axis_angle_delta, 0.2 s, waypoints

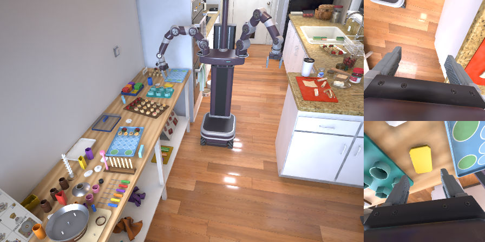R 206 -533 105, 7 25 -96, -96 29 0, 68. L 294 460 292, 0 0 -100, 0 100 0, 94. Base. Camera 2384 162 1154, -79 -20 -58, -22 97 -5

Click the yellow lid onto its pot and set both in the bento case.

right position: 0.1 -0.1 0.0; rotation: 0.70 0.72 -0.05 0.1
left position: 0.1 0.0 0.0; rotation: 0.56 0.79 0.26 0.1
base: -0.5 1.1 0.0
